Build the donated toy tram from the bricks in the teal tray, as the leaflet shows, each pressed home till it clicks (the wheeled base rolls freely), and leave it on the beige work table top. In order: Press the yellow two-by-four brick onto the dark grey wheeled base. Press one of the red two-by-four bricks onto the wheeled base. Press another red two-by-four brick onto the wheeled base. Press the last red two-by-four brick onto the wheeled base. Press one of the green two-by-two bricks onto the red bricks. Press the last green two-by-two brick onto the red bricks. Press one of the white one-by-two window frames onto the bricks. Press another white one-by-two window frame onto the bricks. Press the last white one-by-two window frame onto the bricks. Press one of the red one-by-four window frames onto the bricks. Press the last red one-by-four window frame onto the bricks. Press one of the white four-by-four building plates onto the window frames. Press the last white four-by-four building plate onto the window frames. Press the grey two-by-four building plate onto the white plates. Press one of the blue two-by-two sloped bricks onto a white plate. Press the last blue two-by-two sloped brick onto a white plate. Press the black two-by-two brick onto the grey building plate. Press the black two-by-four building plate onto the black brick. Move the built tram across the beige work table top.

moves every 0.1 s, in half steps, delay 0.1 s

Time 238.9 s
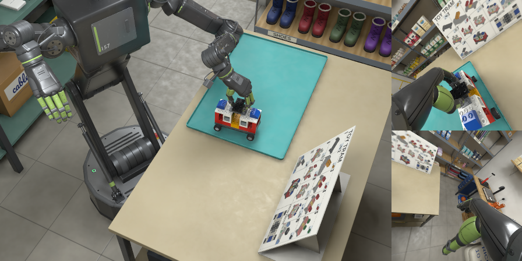C552 R392768488500600501559501419096t515488623i521606624m504606625r487607622l472604602e308744528 L527838542500600500407500538026t515473624i524433625m507433625r490457556l478458551e522820620

L460496424497506499500
L458498424499506498500
L460496428500506500500
L464498433498506501500
L473510451
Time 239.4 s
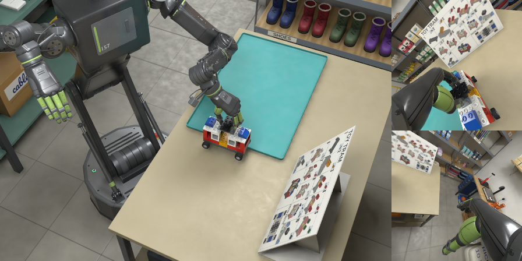C552 R392768488500600501559501419096t515488623i521606624m504606625r487607622l472604602e308744528 L516839521500600501410500543026t515473624i524433625m507433625r490457556l478458551e515819600

L483526468499504498500
L493532488
L497530499498500501500
L502520504
L502512504
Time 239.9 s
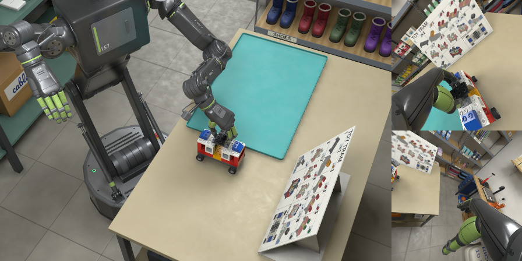C552 R392767488500600501559501419096t515488623i521606624m504606625r487607622l472604602e308744528 L512845513500600500411500545026t515473624i524433625m507433625r490457556l478458551e510821594

L502506504
L500506504
Le504498500
hold
L502506504
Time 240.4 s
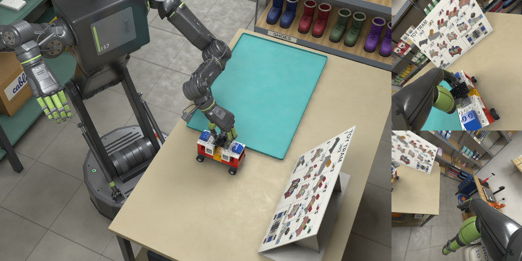C552 R392767488500600501558501419096t515488623i521606624m504606625r487607622l472604602e308744528 L511846513500600499411501545026t515473624i524433625m507433625r490457556l478458551e511822595

hold
L500508504t503472490i499512497m499515495
L500506504t501487497i499506499m499507498
L500502504t500501500i500499500m500499500
L500500504t500503500i500497500m500498500
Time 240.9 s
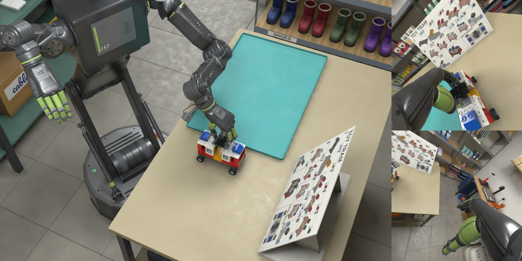C552 R392767488500600501559501419096t515488623i521606624m504606625r487607622l472604602e308744528 L512846513500600499411501545026t515473624i524432625m506432625r490457556l478458551e511821595

L500498504t500504500i500495500m500496500
L500496504t500508500i500491500m500492500r500501502l500501501
L500494504i500494500r500502506l500501503
L502482504t500504500i500498500m500496500r500501505l500501503
L501466502t500502500i500499500m500498500r500501503l501502506
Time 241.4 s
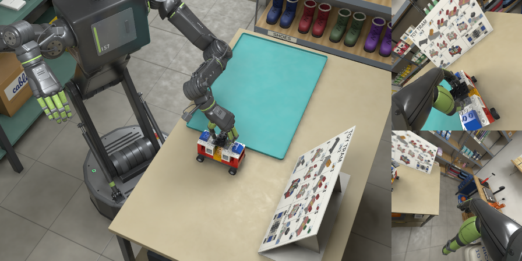C552 R392767488500600501559501419096t515488623i521606624m504606625r487607622l472604602e308744528 L512846513500600500411500545043t515482624i524424625m506424625r490458558l478459552e511821595

L499442503t500504500i500496500m500496500r500500502
L495420509t500502500i500498500m500498500r500500502l500500503
L486422534t500513500i500487500m500487500r500500502l500500502e516470496
L470434564t500514500i500487500m500487500r500500502e546444522
L460452588r500500502e573406546
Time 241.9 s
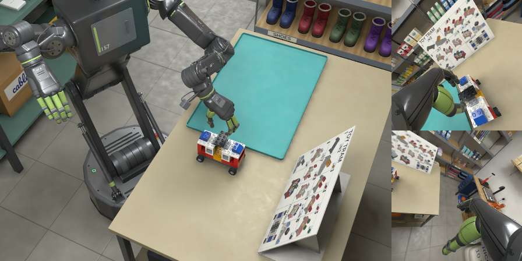C552 R392768488500600501559501419096t515488623i521606624m504606625r487607622l472604602e308744528 L510831515500600499411500545053t515487624i524419625m507419625r490459563l478461558e513816592

L457462600r500500502e574386554
L461474594e552402548
L467480576i500499500r500501501e532426535
L479488548e517454521
hold
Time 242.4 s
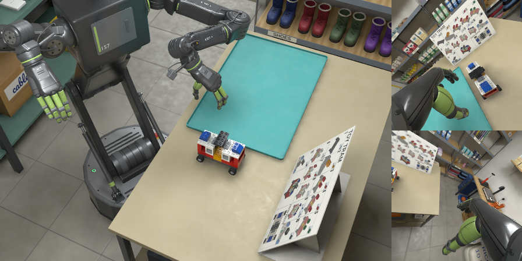C552 R392767488500600500559501419096t515488623i521606624m504606625r487607622l472604602e308744528 L500822538501600499411501545076t515499624i524408625m507408625r490459565l478461559e528792604

hold
hold
hold
L500498504
hold
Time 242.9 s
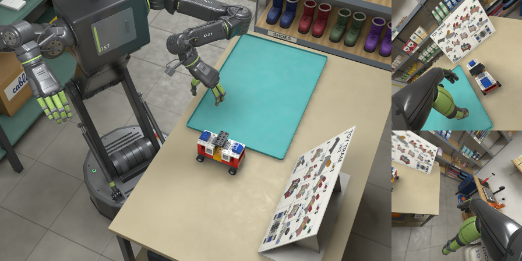C552 R392767488500600501559501419096t515488623i521606624m504606625r487607622l472604602e308744528 L499821540500600500411500545076t515499624i524408625m507408625r490460566l479461559e529790605

hold
hold
hold
hold
hold
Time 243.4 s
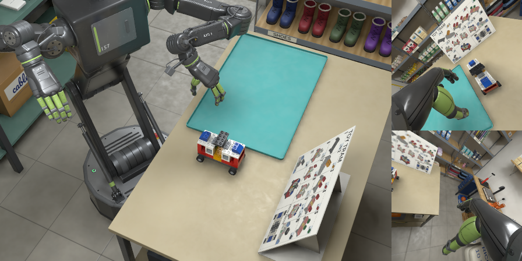C552 R392767488500600501559501419096t515488623i521606624m504606625r487607622l472604602e308744528 L499821540500600500411500545076t515499624i524408625m507408625r490460566l479461559e529790605

hold
hold
hold
hold
hold
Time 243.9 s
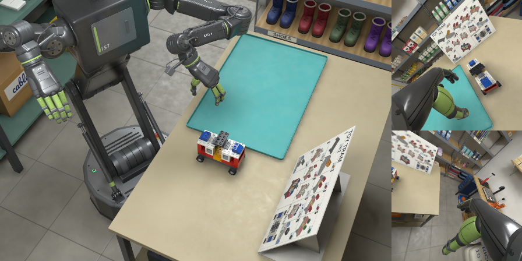C552 R392767488500600501559501419096t515488623i521606624m504606625r487607622l472604602e308744528 L499821540500600500411500545076t515499624i524408625m507408625r490460566l479461559e529790605

done
